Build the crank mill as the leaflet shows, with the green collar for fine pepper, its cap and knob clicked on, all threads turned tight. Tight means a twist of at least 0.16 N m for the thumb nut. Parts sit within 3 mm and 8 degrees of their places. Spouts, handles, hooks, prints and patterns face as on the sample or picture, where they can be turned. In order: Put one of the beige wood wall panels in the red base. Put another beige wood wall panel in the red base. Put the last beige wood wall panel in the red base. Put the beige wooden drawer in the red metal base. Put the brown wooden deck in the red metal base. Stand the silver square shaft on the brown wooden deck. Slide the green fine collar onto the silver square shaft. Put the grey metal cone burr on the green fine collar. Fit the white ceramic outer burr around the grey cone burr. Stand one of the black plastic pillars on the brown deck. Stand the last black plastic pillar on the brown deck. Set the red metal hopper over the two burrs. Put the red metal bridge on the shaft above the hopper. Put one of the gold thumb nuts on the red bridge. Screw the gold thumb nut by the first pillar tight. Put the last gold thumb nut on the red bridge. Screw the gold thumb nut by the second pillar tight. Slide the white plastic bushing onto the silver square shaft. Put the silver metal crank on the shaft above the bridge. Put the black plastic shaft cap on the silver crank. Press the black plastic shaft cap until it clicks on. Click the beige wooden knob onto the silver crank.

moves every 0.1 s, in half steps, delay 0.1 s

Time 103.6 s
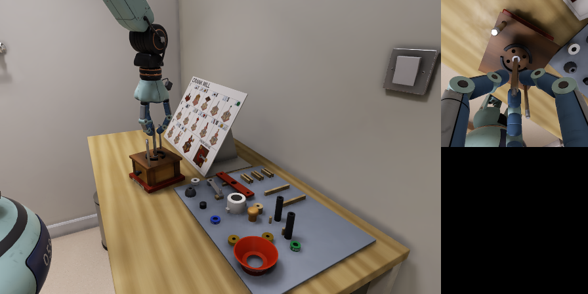C522 R452563436498600503564504423019t500482646i514509646m484509646e423441378

R500484500i505502500m497502500
R502468499
R508446492500502500500
R522434481500506500500
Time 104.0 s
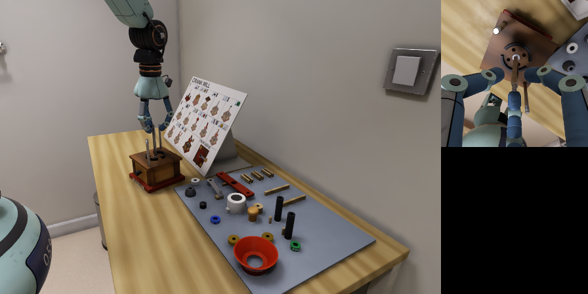C522 R452559436498600503564504423030t500477646i520511646m480511646e422439376

R546454462500516500500
R569482443498528501500
R581502434498534499500
R581512434498536499500
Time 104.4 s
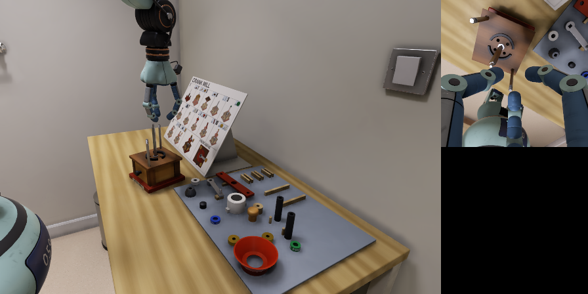C522 R461550428498600504554504416031t500476646i521512646m480512646e422436368

R579516434498538499500
R579520434498538499500
R580522436498538499500
R580524436499538498500
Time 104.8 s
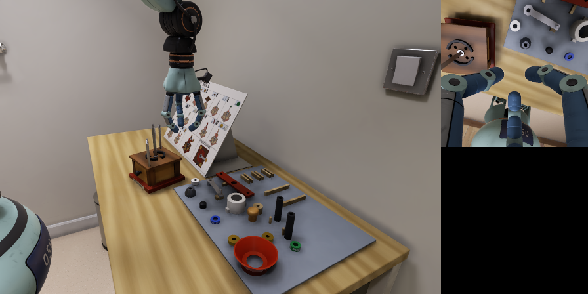C522 R479553414499600503529503404031t500476646i521512646m480512646e429437364

R580524436499536498500
R579526434498536499500
R579526434498538499500
R580526436498538499500
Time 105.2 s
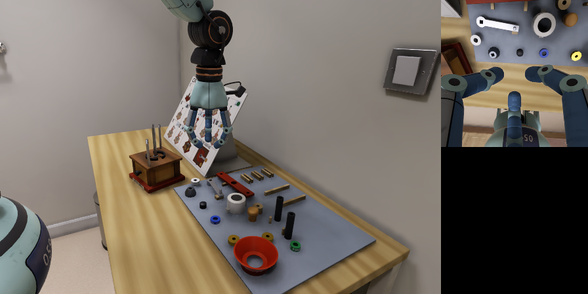C522 R496558399500600502501502400031t500476646i521512646m480512646e439441362

R578526437498536501500
R578526437498536501500
R578526437498536499500
R580530436498538499500
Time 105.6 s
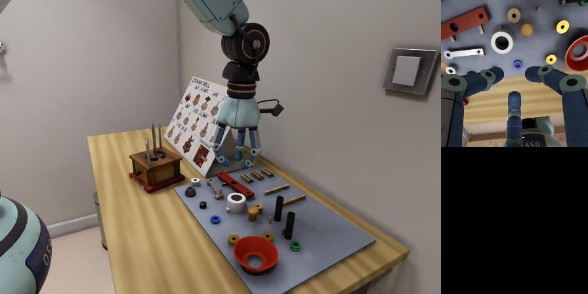C522 R513564385500600501473501404031t500476646i521512646m480512646e450447358

R578530437499538498500
R578532437499538498500
R576536439498536499500
R573544440498534501500
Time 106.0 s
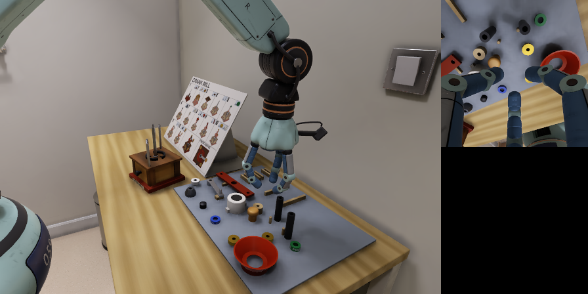C522 R530570371500600501447501415031t500476646i521512646m480512646e462456353

R556558455500522500500
R538570471499510498500
R519572486
R505564496
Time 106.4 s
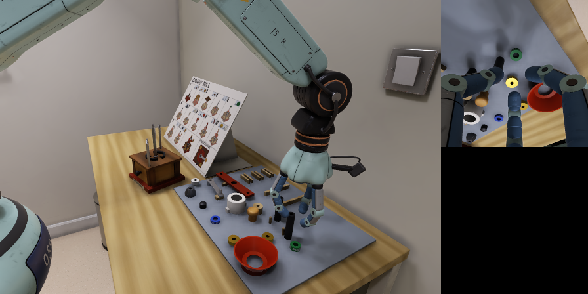C522 R543583361499600500433500426031t500476646i521512646m480512646e473469350

R498548501
R498530501
R500512500
R500504500
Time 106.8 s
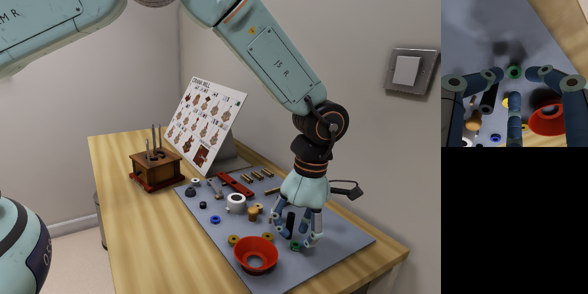C522 R543593360500600500433500426031t500476646i521512646m480512646e476476350

hold
hold
R498512501
R499524502
R501526502
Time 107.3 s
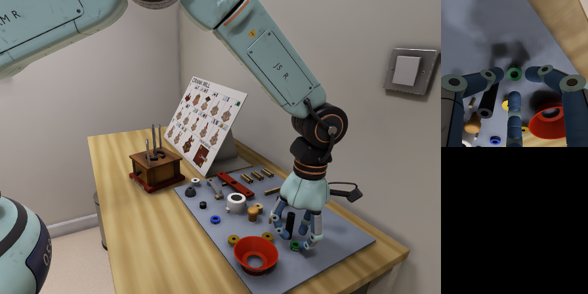C522 R543595360500600500433500426031t500476646i521512646m480512646e477476350

R502520499
R500512500
R500504500
hold
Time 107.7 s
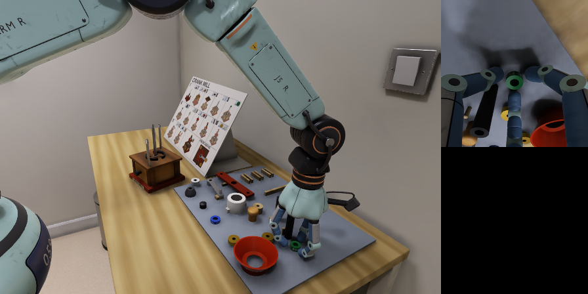C522 R543599361500600500433500426031t500476646i521512646m480512646e478479350

hold
Rt500504500i496498500m504498500
hold
Rt500504500m504498500
Rt500504500i496498500m504498500
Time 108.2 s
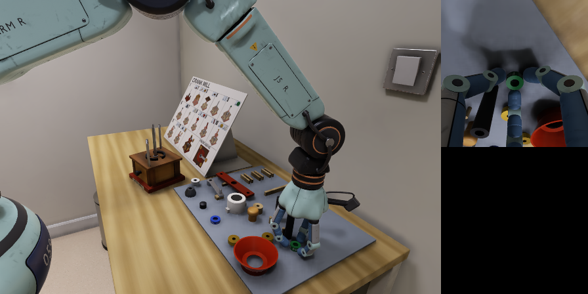C522 R543599361500600500433500426025t500480646i518510646m482510646e478479350

Rt500504500i496498500m504498500
Rt500504500i496498500m504498500
Rt500501500i499500500m501499500
Rt500503498i495497497m505497497
Rt500506497i491495495m509494495
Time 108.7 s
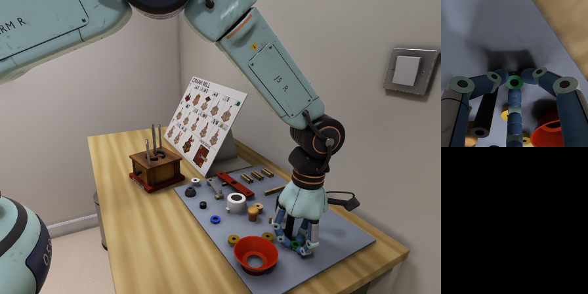C522 R543599361500600500433500426019t500483647i515509647m485509647e478479350

Rt500508496i489494494m511493494
Ri490494495m510494495
Rt500508496
hold
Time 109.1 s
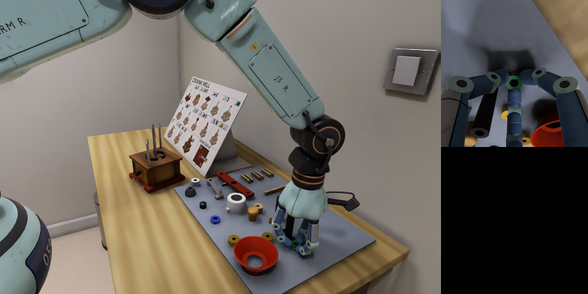C522 R543599361500600500433500426017t500483646i514508646m486508646e478479350

hold
R500484500
R500464500
R500438500
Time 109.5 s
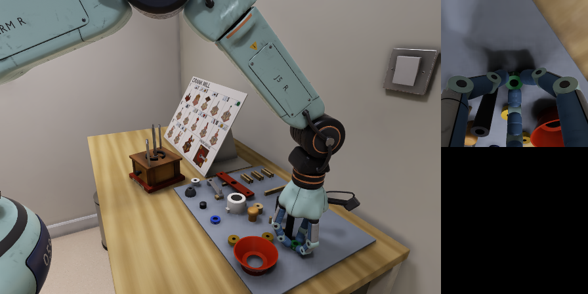C522 R543598361500600500433500426016t500484646i514508646m486508646e478478350

R496418501500498500500
R481410514501494502500
R462416529501486502500
R443430547500476500500
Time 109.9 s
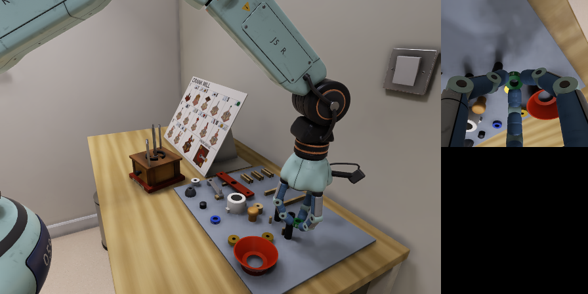C522 R542582362500600500434500425016t500484646i514508646m486508646e472468350

R429448559500466500500
R420460564501462502500
R420466564501462502500
R419468566501464502500
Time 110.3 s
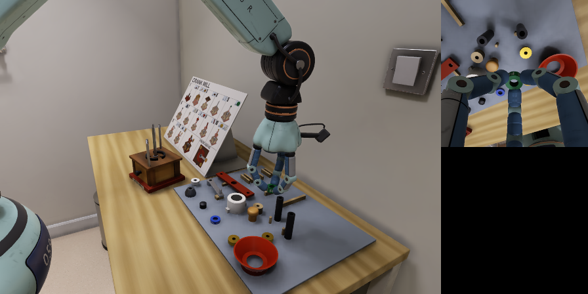C522 R527569374501600500453501412016t500484646i514508646m486508646e460454355

R417470569501462502500
R417472567501462502500
R417474567501462502500
R417476567501462502500i492494496m509493495
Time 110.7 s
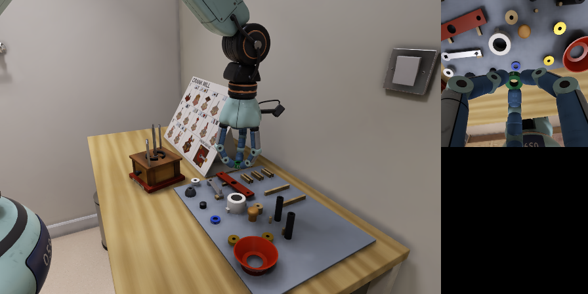C522 R509563388500600500480500402016t500484646i514508646m486508646e448445359

R417476567501462502500
R417476567501462502500
R417476567501464502500
R417478569501464502500
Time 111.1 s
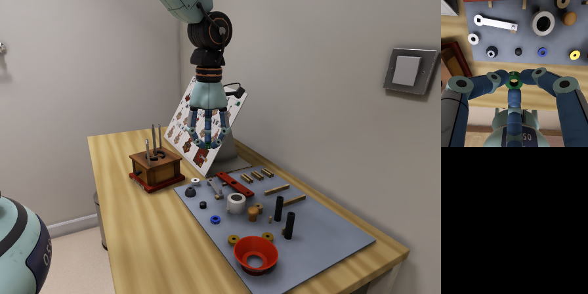C522 R491558403500600500508500400017t500484646i514508646m486508646e436440363

R417478567501462502500
R417478567502462501500
R417482567501462502500
R419486566501464502500
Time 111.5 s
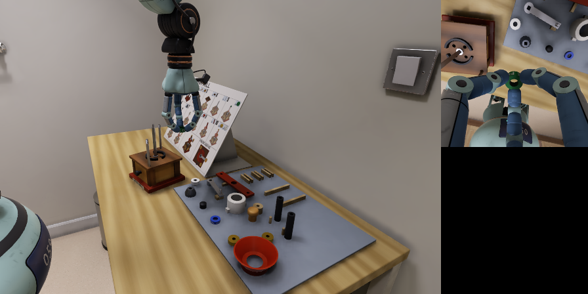C522 R473553418500600500536500407017t500483646i514508646m486508646e427436366

R424488563501468502500
R434494554501474502500
R448502544501482502500
R466510528
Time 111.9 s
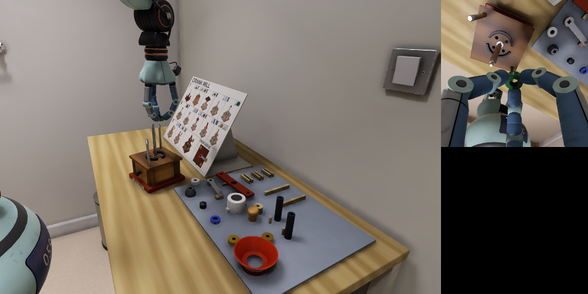C522 R456550431500600500558500418017t500483646i514508646m486508646e421436371

R481512516502498501500
R493508506
R498504501
hold
